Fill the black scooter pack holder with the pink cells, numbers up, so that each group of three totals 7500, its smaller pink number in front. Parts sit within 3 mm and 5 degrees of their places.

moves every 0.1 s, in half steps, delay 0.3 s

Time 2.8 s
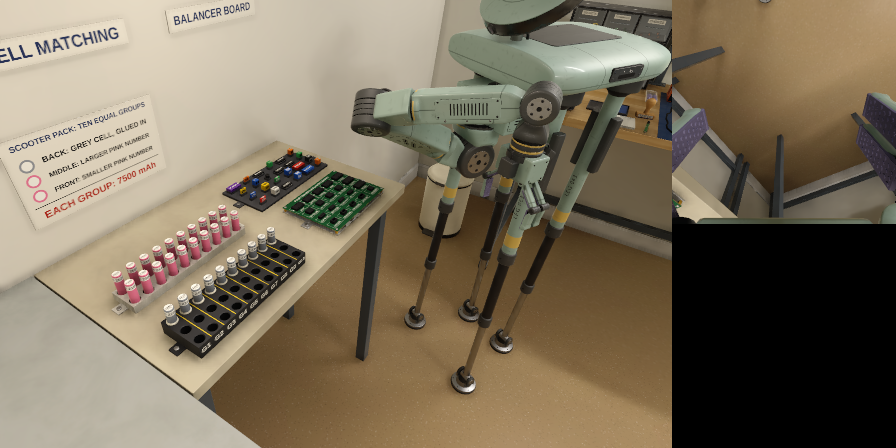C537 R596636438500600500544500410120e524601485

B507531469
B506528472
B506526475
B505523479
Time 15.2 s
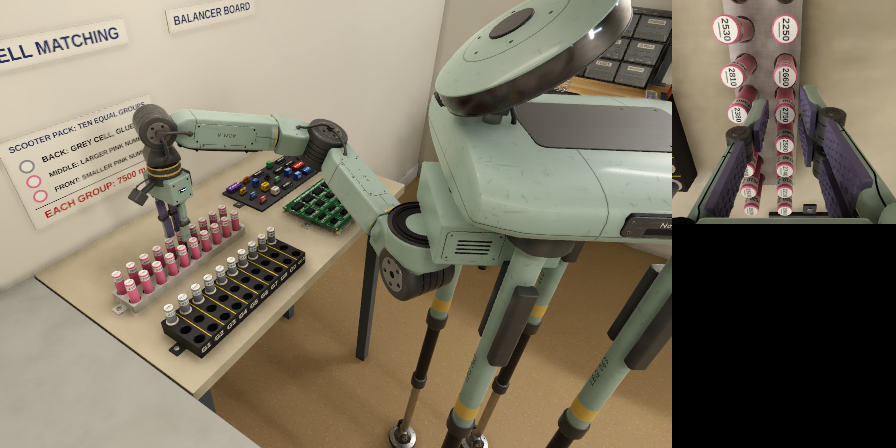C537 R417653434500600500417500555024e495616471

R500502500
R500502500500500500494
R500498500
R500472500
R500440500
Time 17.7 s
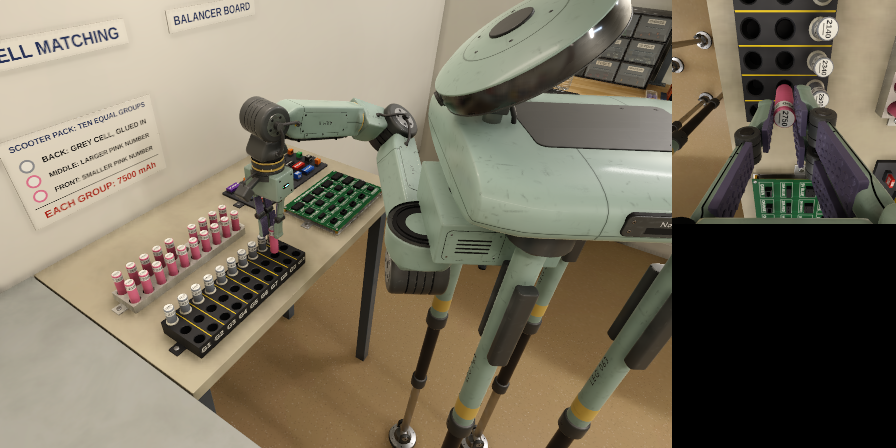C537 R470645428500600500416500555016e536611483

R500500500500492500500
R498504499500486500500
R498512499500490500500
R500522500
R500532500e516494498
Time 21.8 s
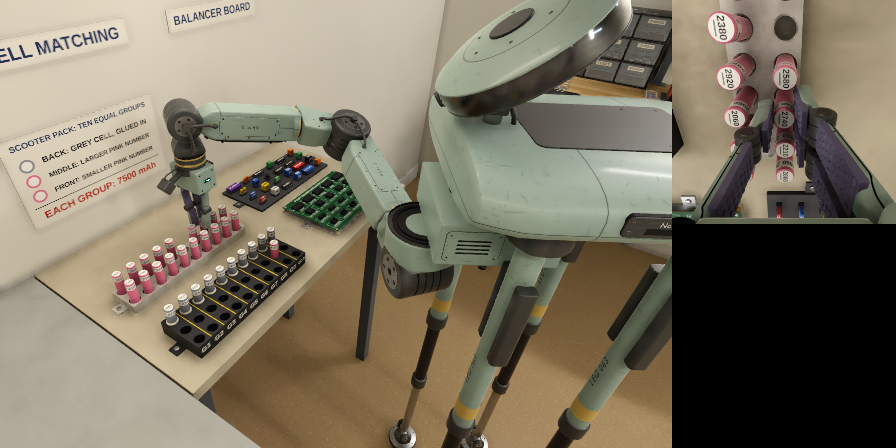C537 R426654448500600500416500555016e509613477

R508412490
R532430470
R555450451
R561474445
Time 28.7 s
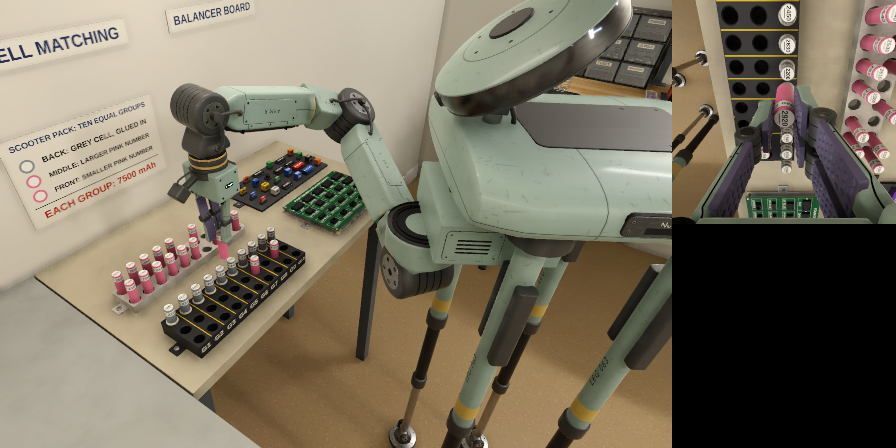C537 R450634405500600501417499555016e509597469

R501538498e483540515
R501520498
hold
hold
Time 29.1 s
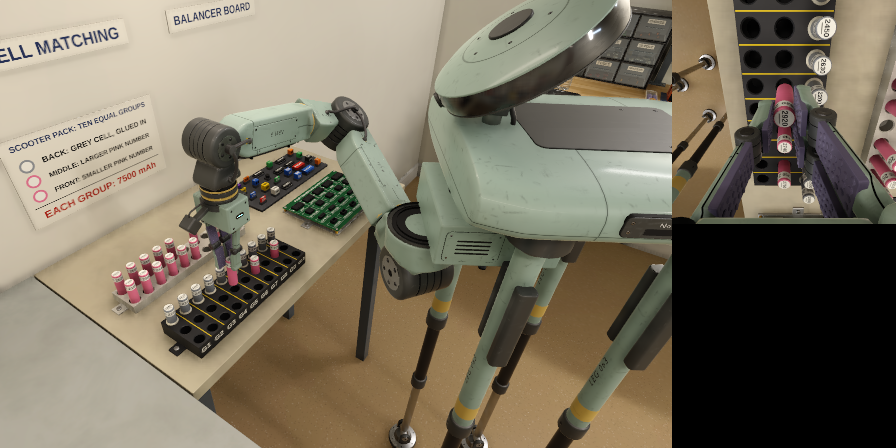C537 R453644402500600500417500555016e506603471

hold
R499510502
R499524502
R500536500
R500538500
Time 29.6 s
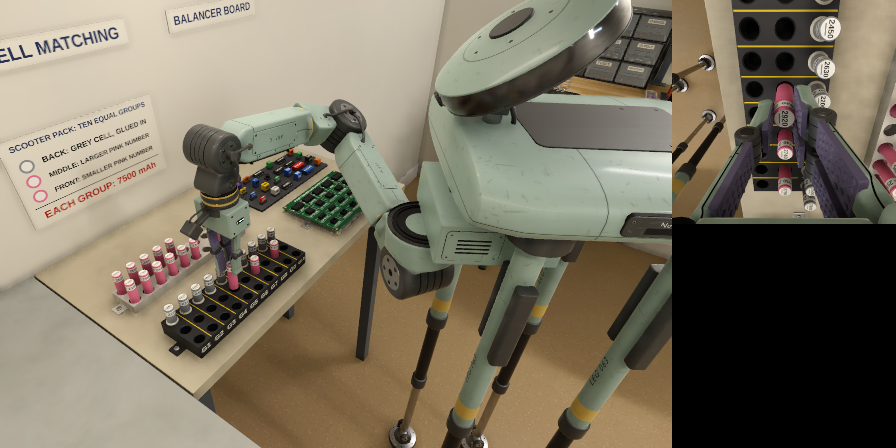C537 R453646401500600500417500555016e505605472

R500528500
R500514500500500500510
R500504500500500500506
hold
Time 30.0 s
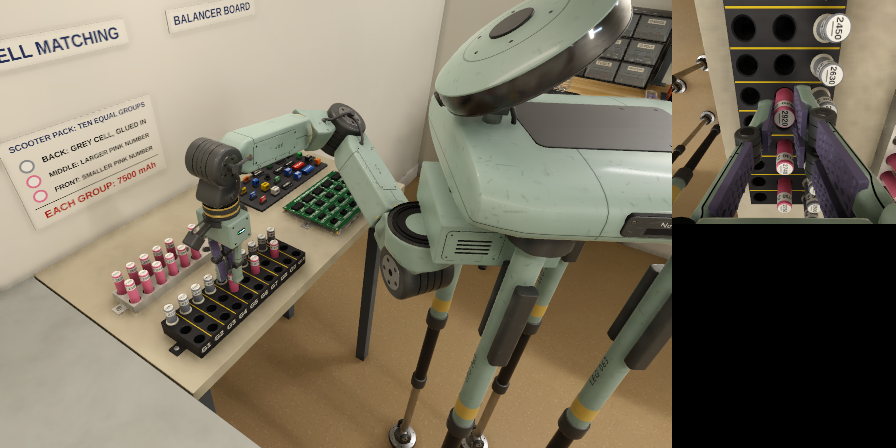C537 R453653402501600500417500555016e505608473

hold
hold
hold
R500470500
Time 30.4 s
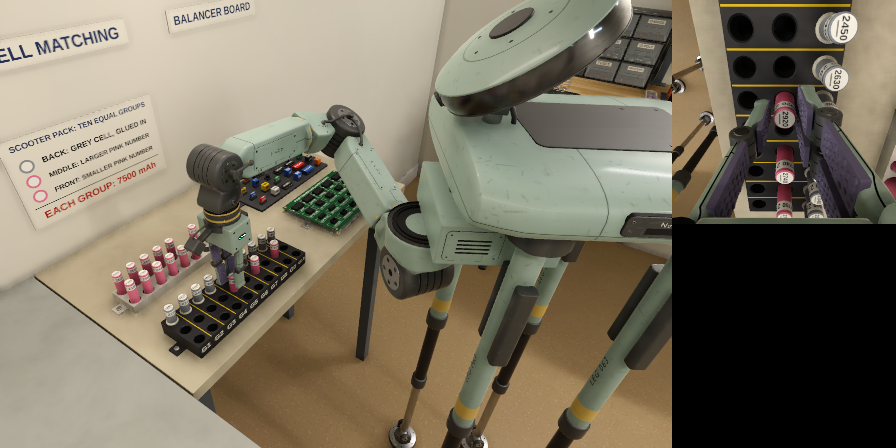C537 R453654402500600500416500555022e505609474

R494444504
R464444513
R431460526500500500505
R412480535
R404494538
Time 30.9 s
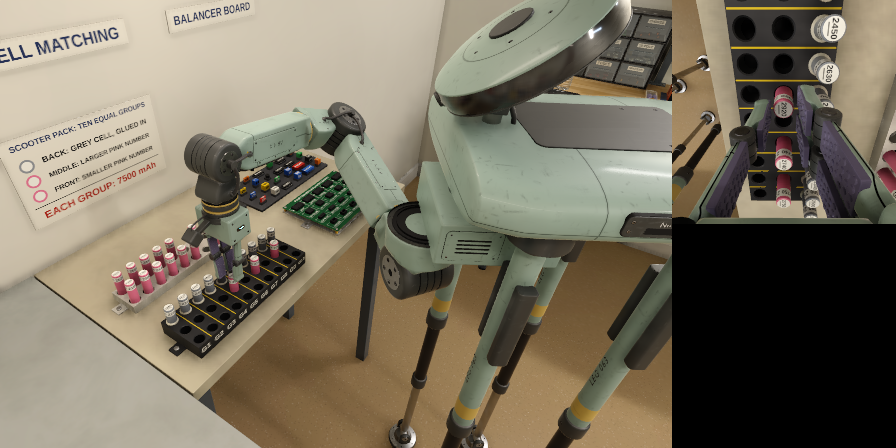C537 R451646402500600500416500555022e504605472

R402508538
R402516538
R421524530
R449526520
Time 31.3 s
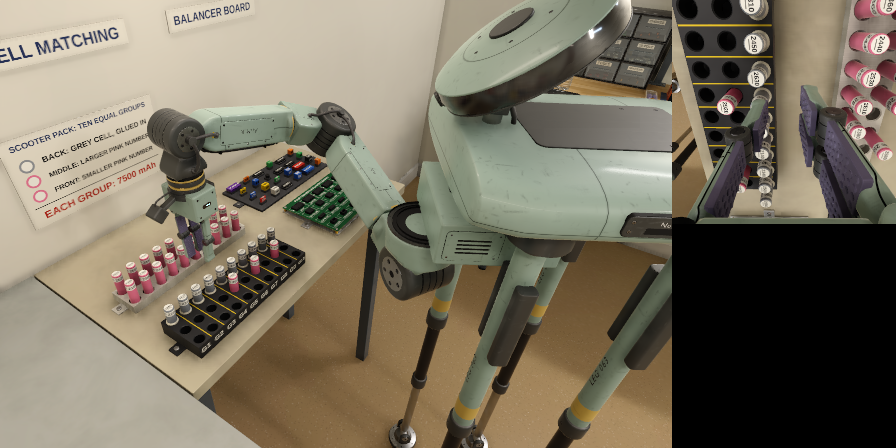C537 R435642409501600500417501555027e498606468

R475516509
R492506503
hold
hold
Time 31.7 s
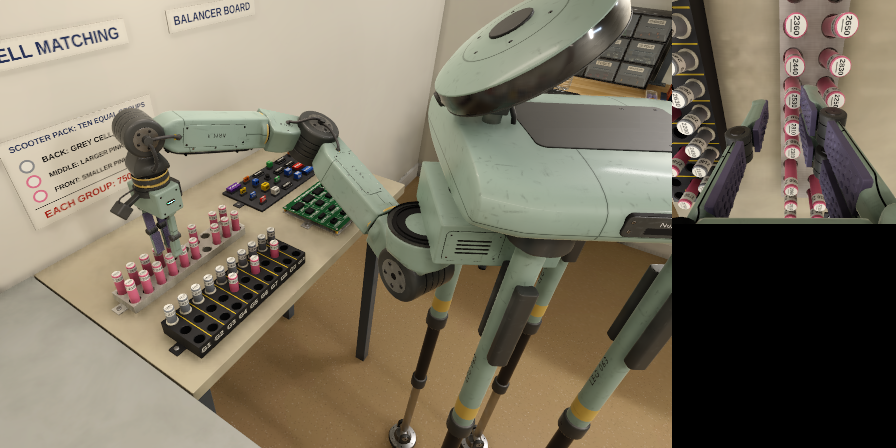C537 R418647415501600500417501555027e489609464

R498524499
R498544499500500500486
R500536500
R500514500
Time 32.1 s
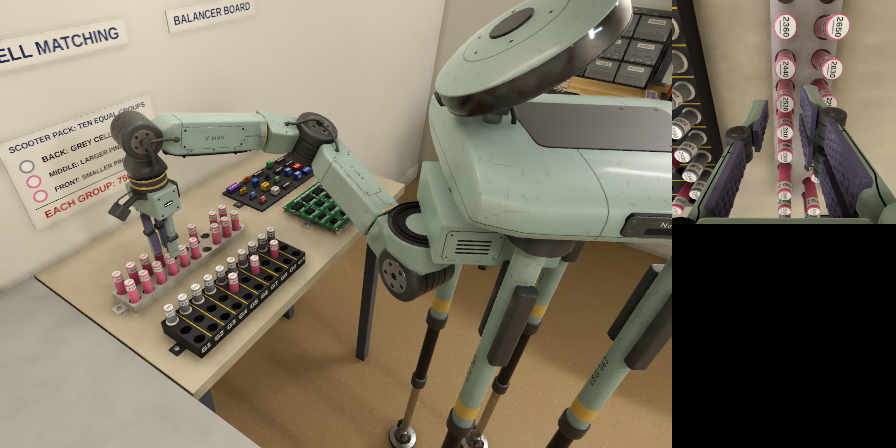C537 R417647416501600500417500555027e489610464

R500502500
R500502500
hold
R500502500500500500495
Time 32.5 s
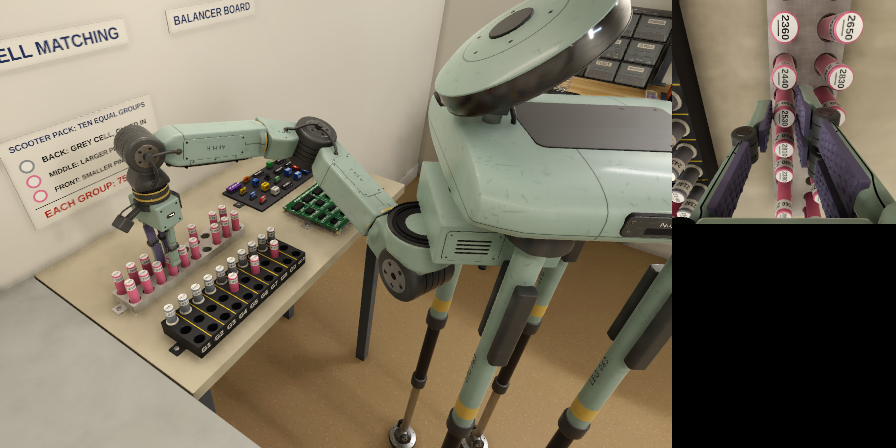C537 R417654416501600500416500555017e489613465

hold
hold
R500472500
R500440500
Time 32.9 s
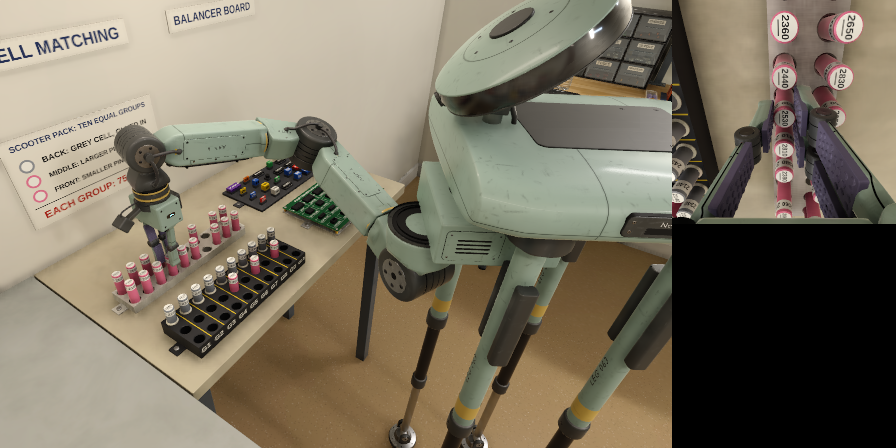C537 R417654416500600500416500555016e489613465

R503416497
R508412490
R530428469
R552450448
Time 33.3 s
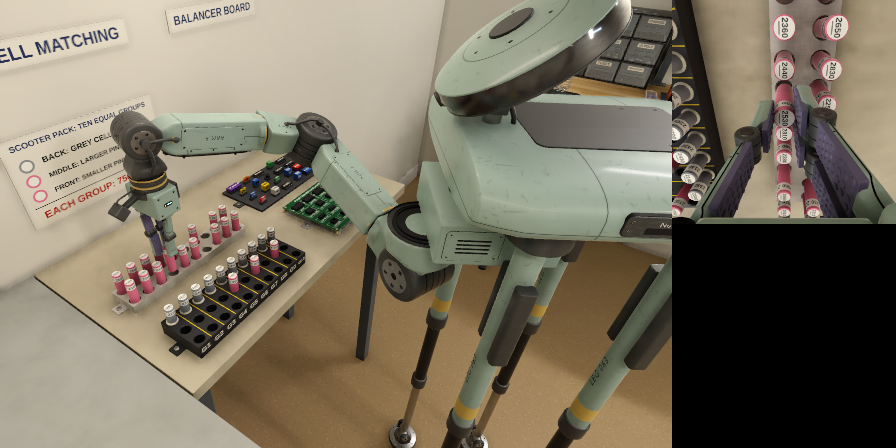C537 R417643415500600500417500555016e489607463

R558472444
R554486447
R548500451
R552508448
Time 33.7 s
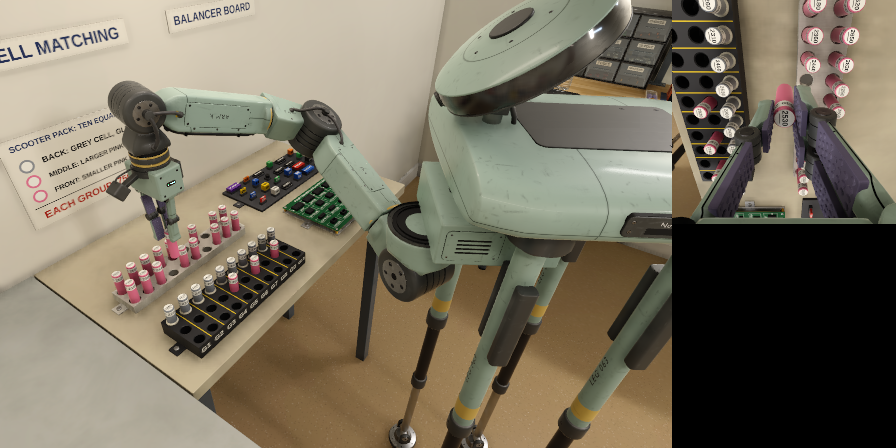C537 R425631407500600501416499555016e491601461

R556514443
R559524442
R541544458
R523562477
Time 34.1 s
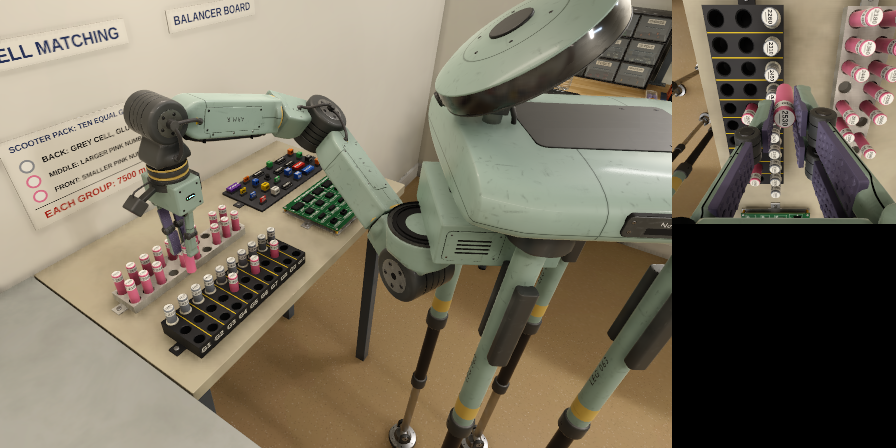C537 R438632394500600501417500555016e493598460

R508558492
R501540498
R500518500
hold
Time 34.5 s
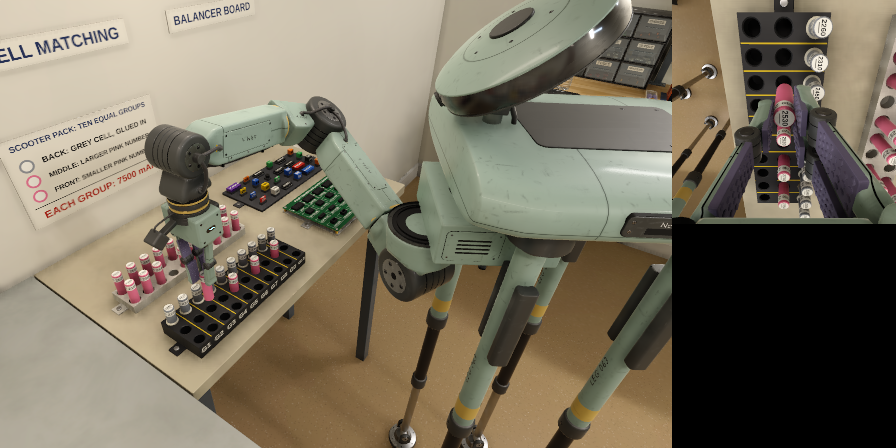C537 R444642388500600501416500555016e493600461

hold
hold
R498510499
R500522500
R500534500
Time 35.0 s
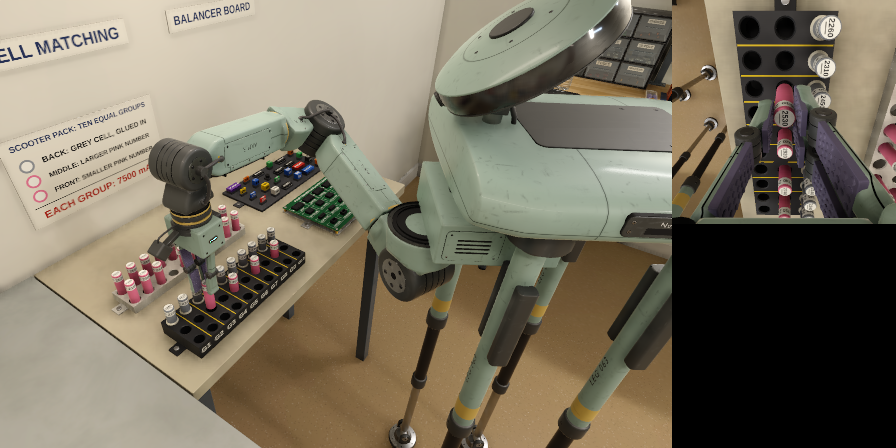C537 R444646388500600500416500555016e492602462

R499538502
R499528502
R500514500500500500510
R500504500500500500506
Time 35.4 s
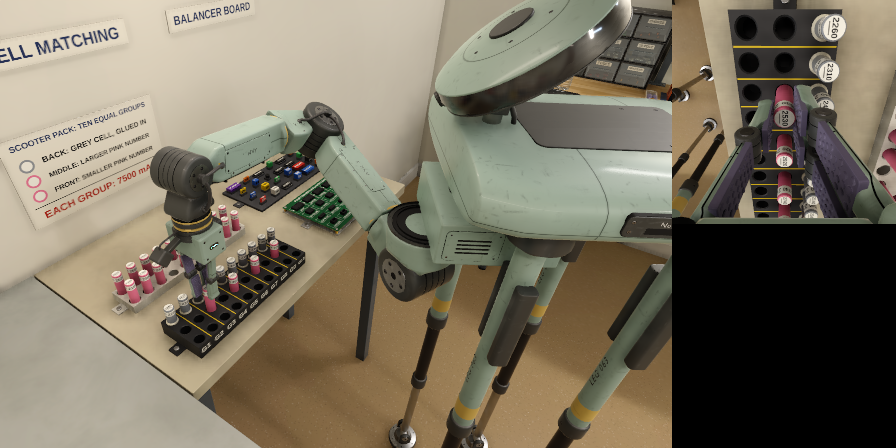C537 R444650388500600500417500555016e492604463

hold
hold
hold
hold
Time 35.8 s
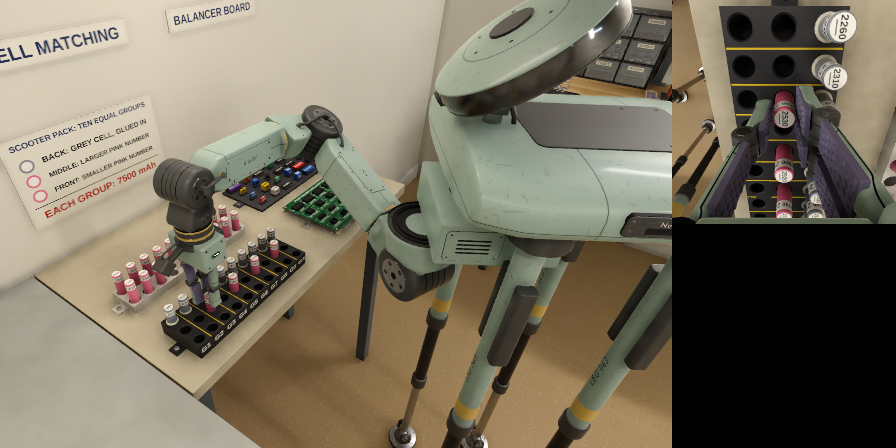C537 R444654388500600500416500555022e492605464

R500472500
R495444502
R468442519
R438458540500500500505
R420478552
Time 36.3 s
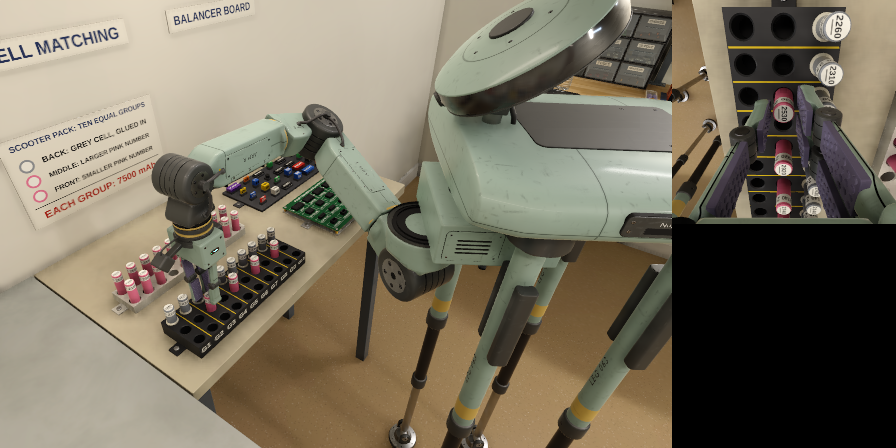C537 R444650388500600500416500555022e492605463

R414496556
R414510556
R417516555
R434524544
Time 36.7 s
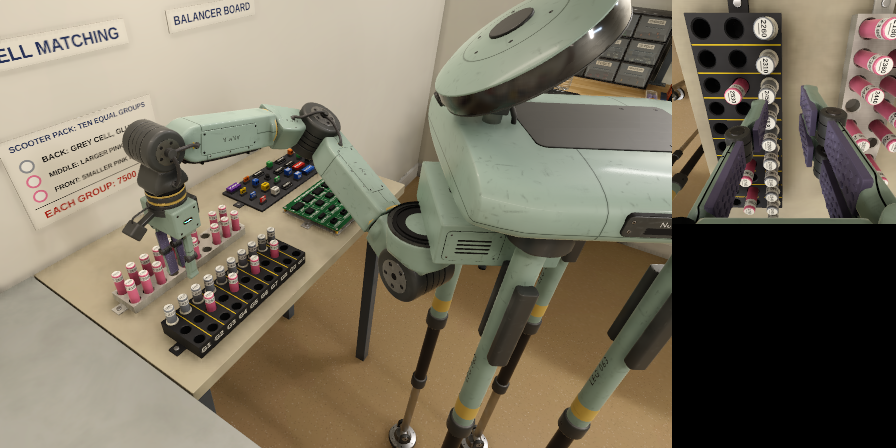C537 R428642399501600500416501555027e489604461

R453526530
R477518514
hold
R500500500
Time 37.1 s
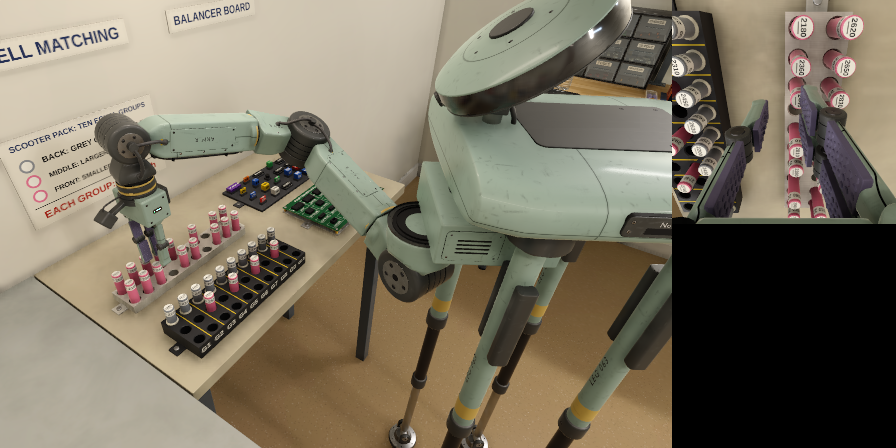C537 R413647408501600500417501555027e484608459

hold
R500504500
R500524500
R500542500500500500486
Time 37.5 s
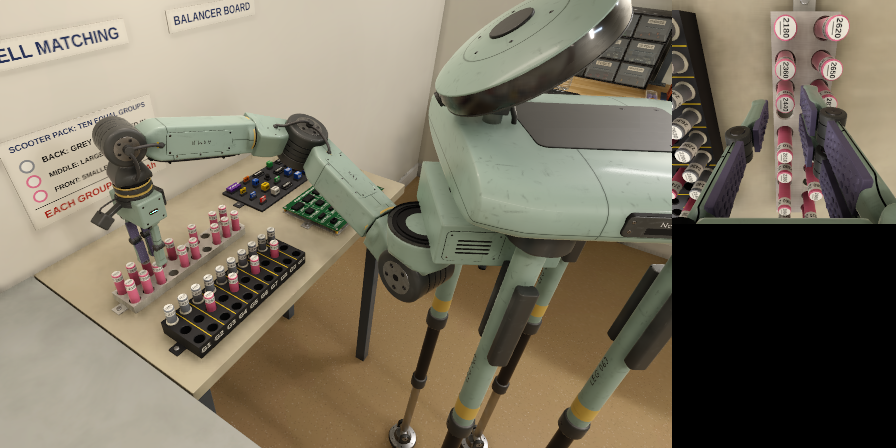C537 R413647409501600500416500555027e484608459

R498534499
R500514500
R502504501
R500502500
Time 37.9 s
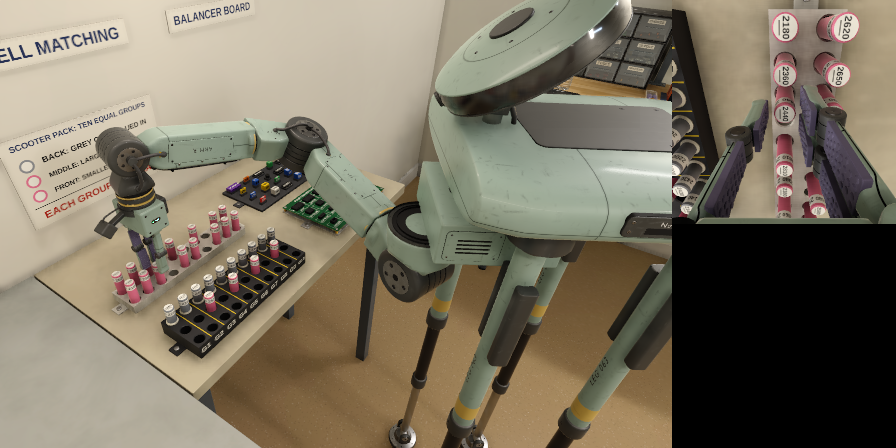C537 R413653409500600500416500555025e484610460

hold
R500502500500500500494
hold
hold
R500472500
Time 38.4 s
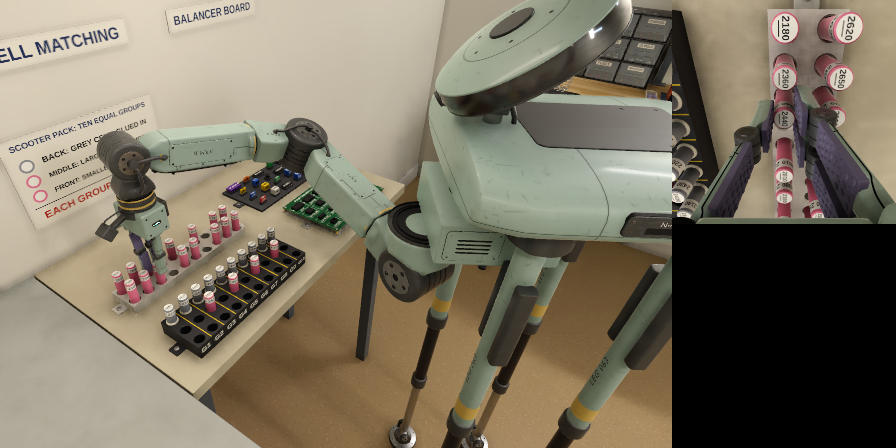C537 R412654409500600500416500555016e484611460

R500440500
R504418502
R511412505
R539428516
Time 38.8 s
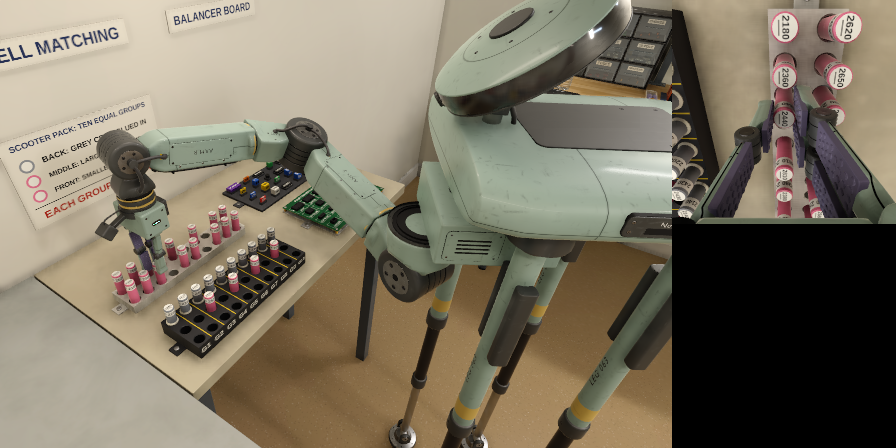C537 R412650409500600500416500555016e484608459

R568450528
R586472538
R594488541
R595496541
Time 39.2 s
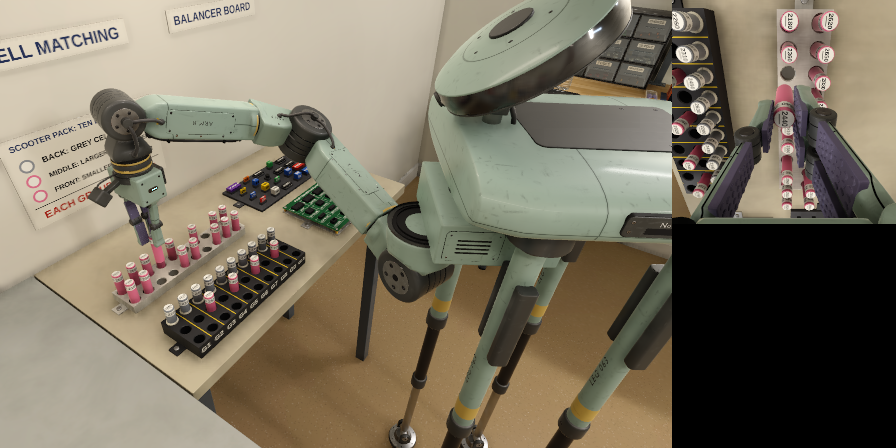C537 R416634410500600500416500555016e487602458

R595498541
R594500539
R594504539
R595506541
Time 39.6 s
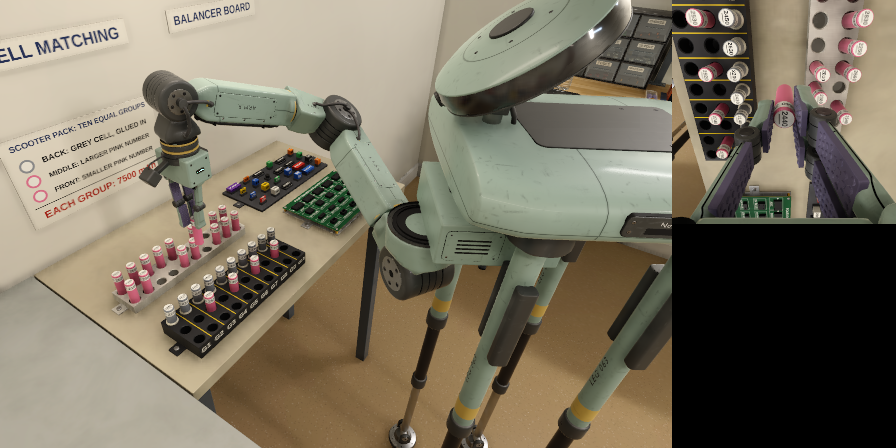C537 R436630419499600500416499555016e504601469

R594506541e591518531
R592514540e609502519
R581526533e602508514
R557546524e575520511
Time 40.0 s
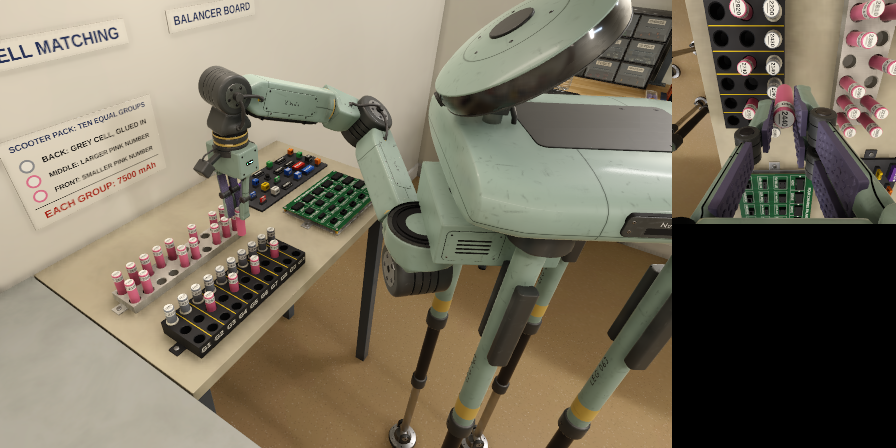C537 R456631427499600500416499555016e522605478

R530562512e557510504
R511556505e535502499
R504536502
R500520500
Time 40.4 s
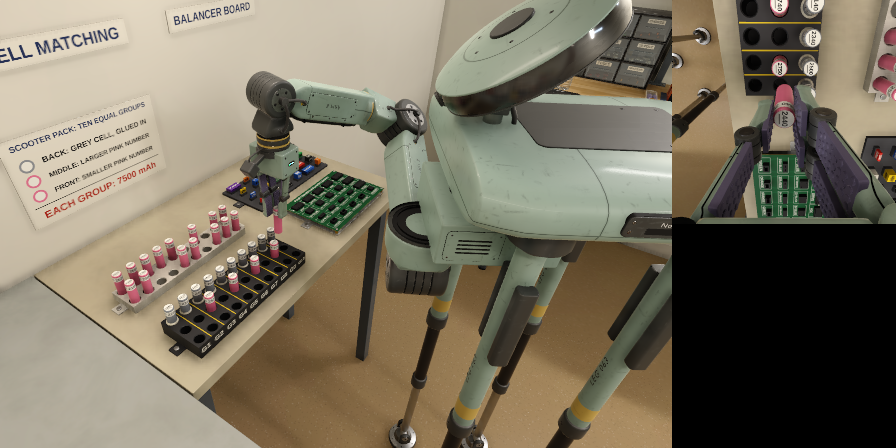C537 R474638435500600500416500555016e545608482

R500506500
hold
hold
R498510499
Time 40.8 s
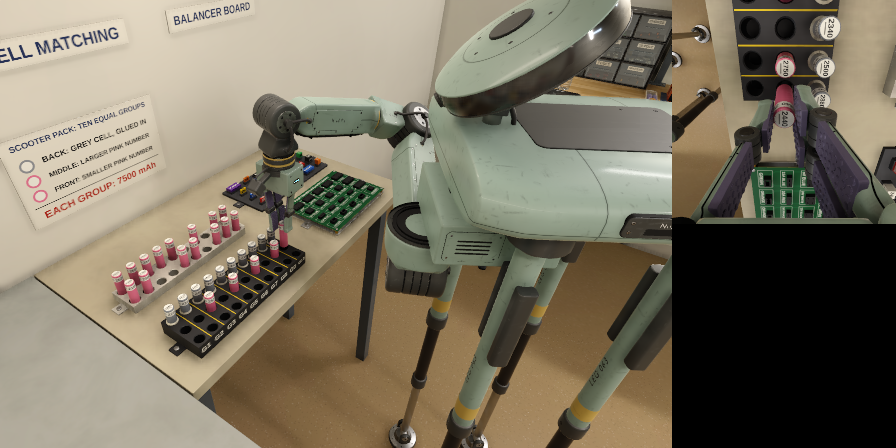C537 R475646435500600500416500555016e547609482

R498524499
R500536500
R499538502
R500528500
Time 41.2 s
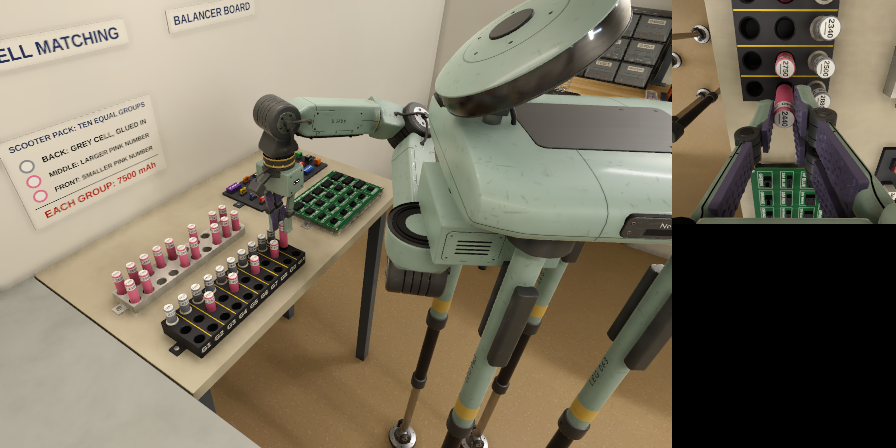C537 R475646435500600500416500555016e547609483

R500514500500500500510
R500504500500500500506
hold
hold
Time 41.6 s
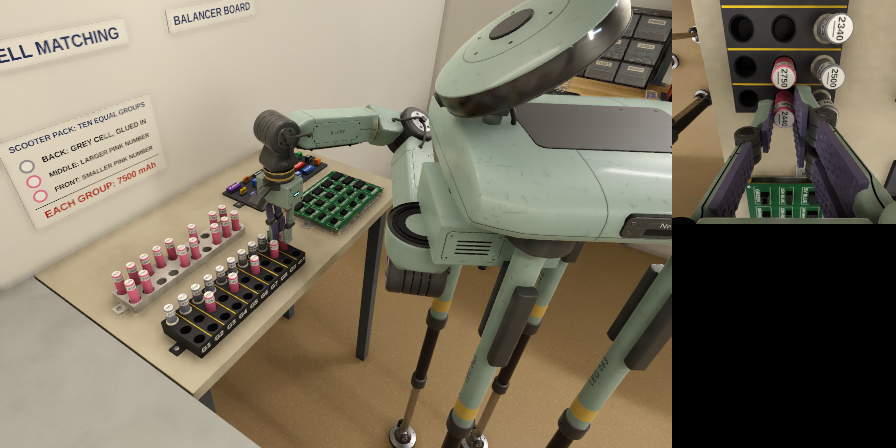C537 R474654435500600500416500555016e547613484

hold
hold
R500470500
R495444502
R470444520
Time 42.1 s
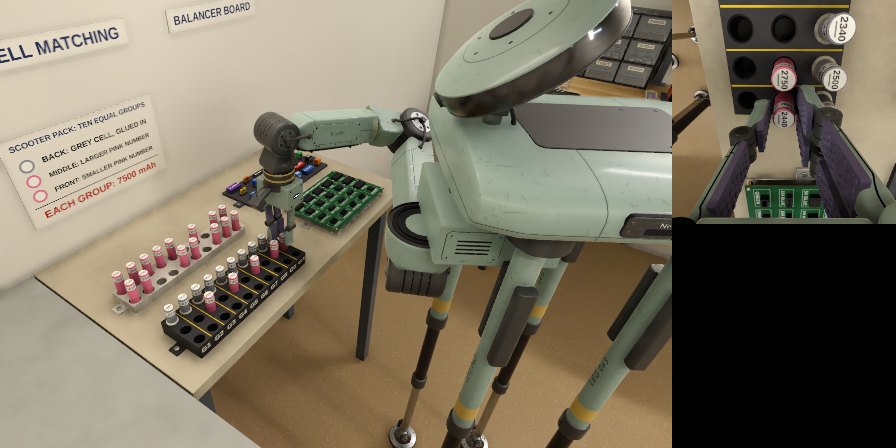C537 R474654435500600500416500555022e547613484

R440458540500500500505
R422480552
R417494555
R418502553
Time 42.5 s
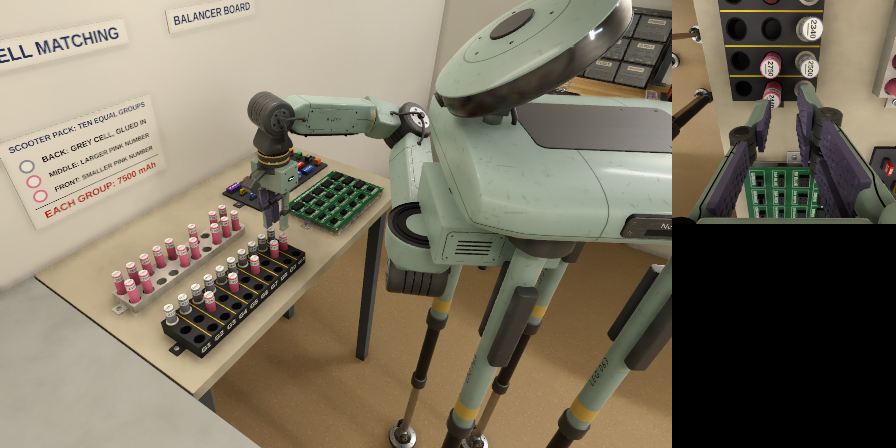C537 R470644438500600500416500555022e545609483

R415506554
R417512555
R420516553
R434522544
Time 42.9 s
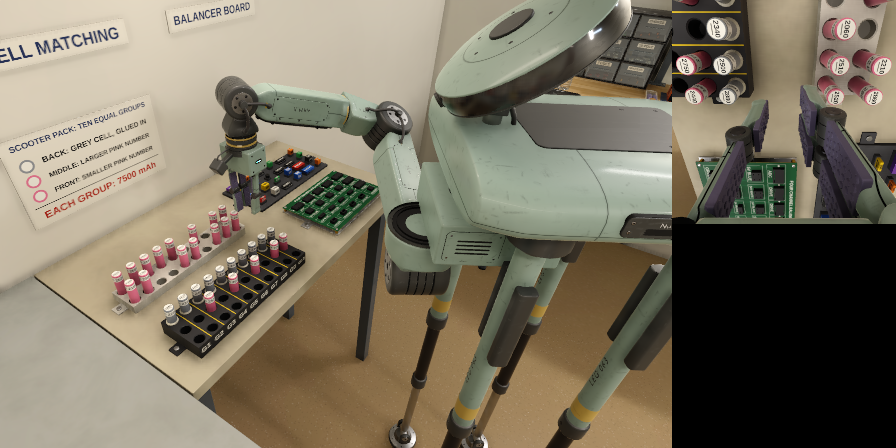C537 R450643451501600499417501555027e529609482

R455524531
R478516517
hold
hold
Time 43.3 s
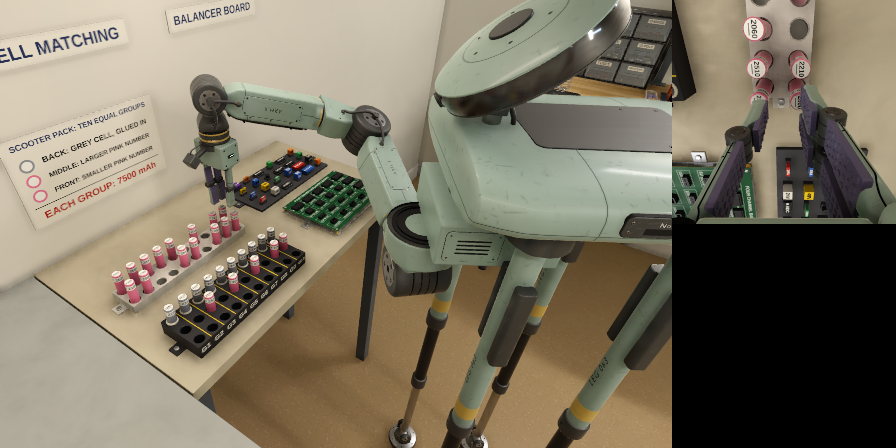C537 R436647460501600499417501555027e519612480

hold
R498524499
R499544497500500500485
R500536500
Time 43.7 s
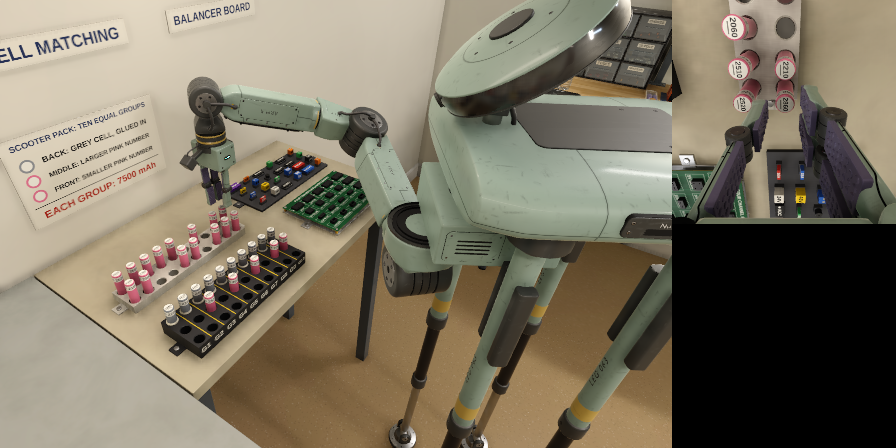C537 R435647461501600500416500555027e519612481

R500514500
R500504500
hold
hold
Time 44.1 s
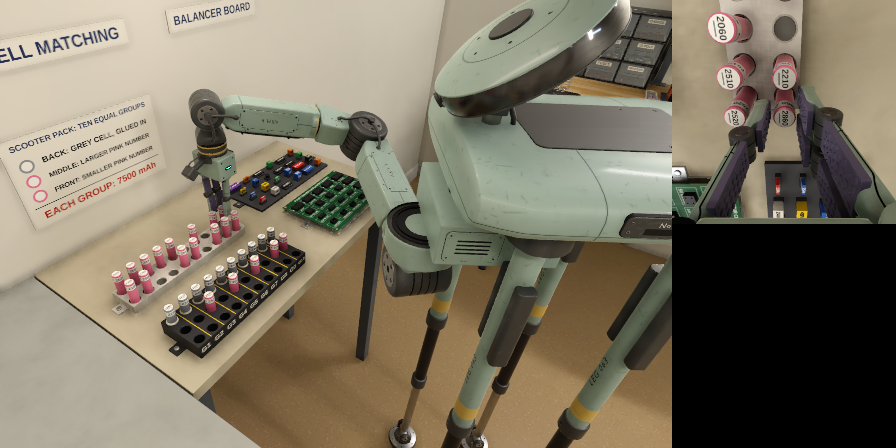C537 R435654461501600500416500555017e519615482

R500502500500500500495
hold
hold
R500472500
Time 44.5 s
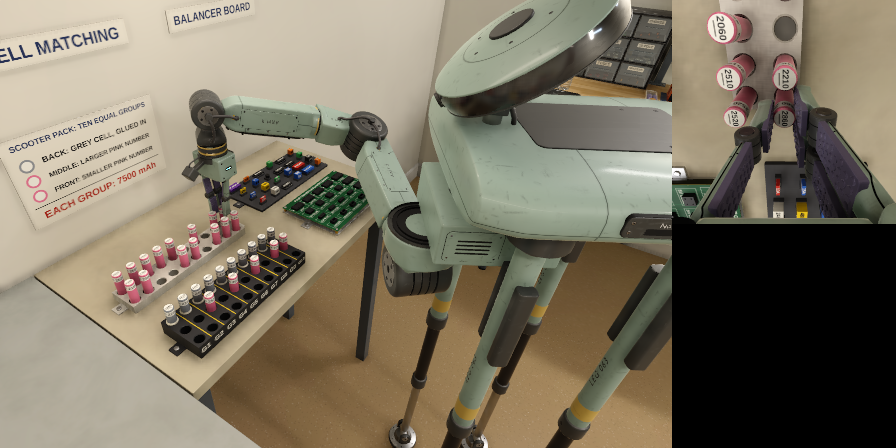C537 R435654461501600500416500555016e519615482

R500440500
R502416496
R505412487
R516430461
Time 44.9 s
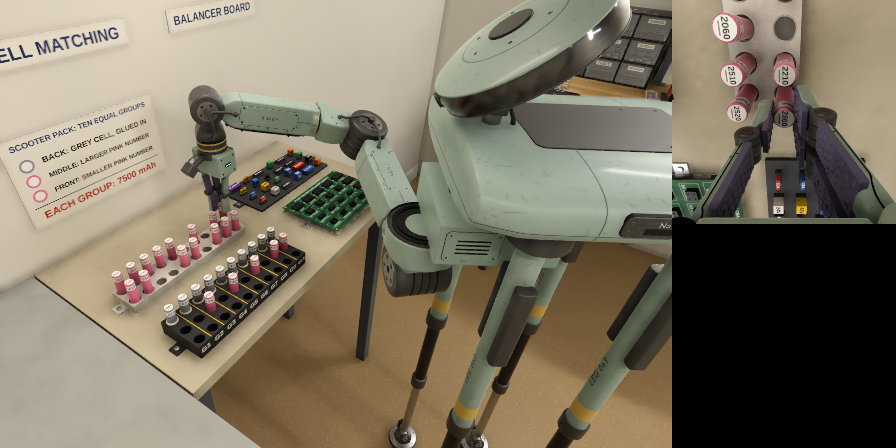C537 R435648461500600500416500555016e519612481

R528452432e510464487
R537472411e515468489
R541488405e506488496
R541496405e498498499
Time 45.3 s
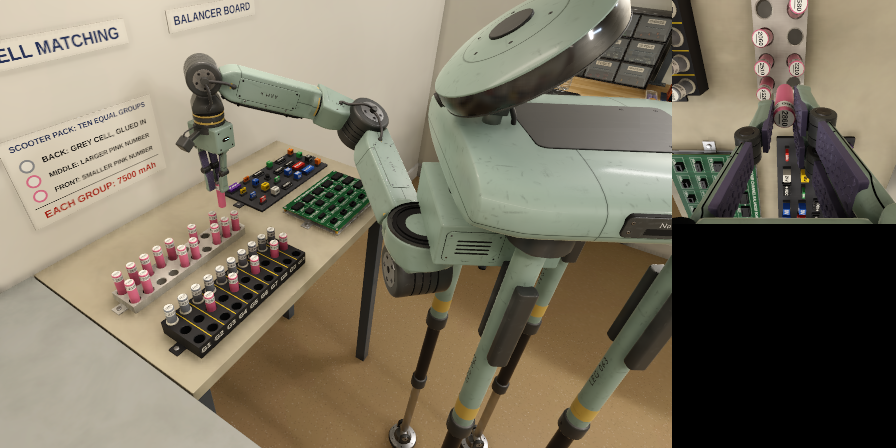C537 R437633455500600500416500555016e518606478

R540500404e493498497
R540502402e485498494
R541508405e484494491
R539516410
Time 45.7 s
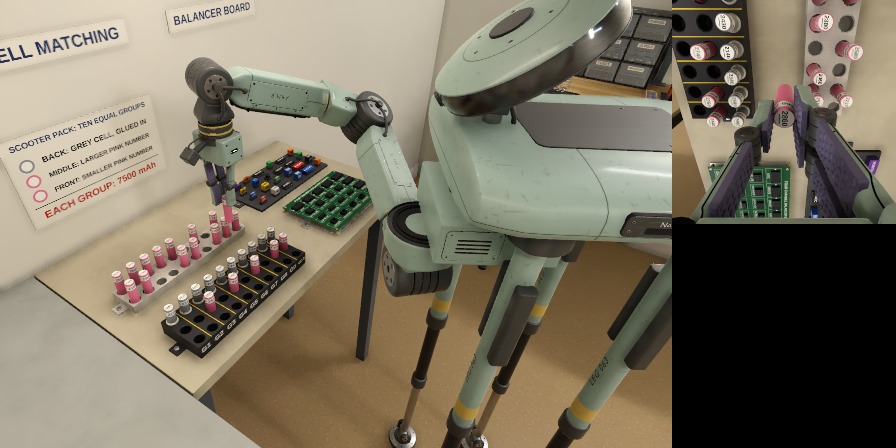C537 R446630434500600501416500555016e520601476

R534526417
R524546441
R512562470
R504556491
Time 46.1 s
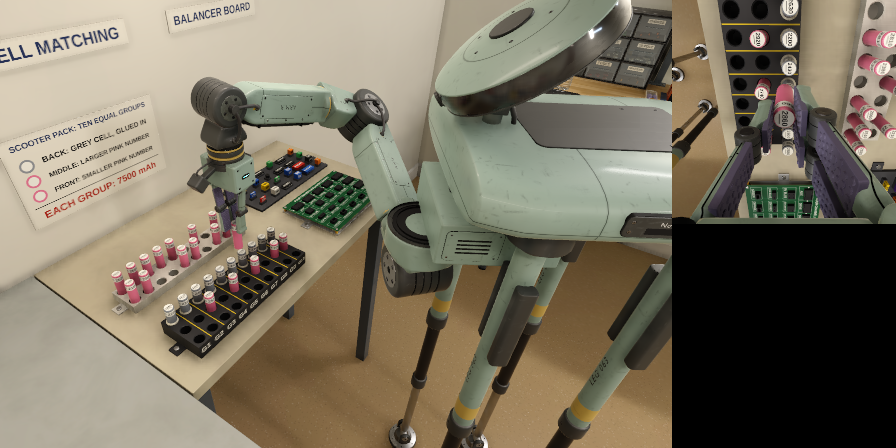C537 R455633414500600501416500555016e517599474

R501536498
R500520500
hold
hold
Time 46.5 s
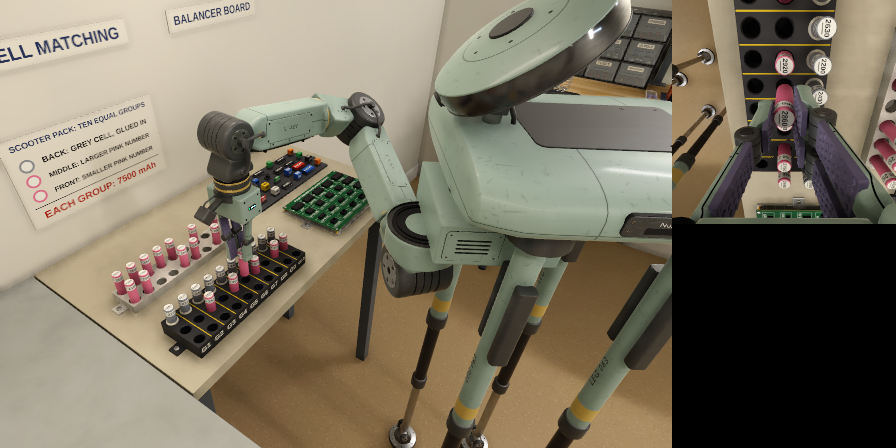C537 R457644408501600500416500555016e515601474

hold
R500510500
R500524500
R500536500
R498538499
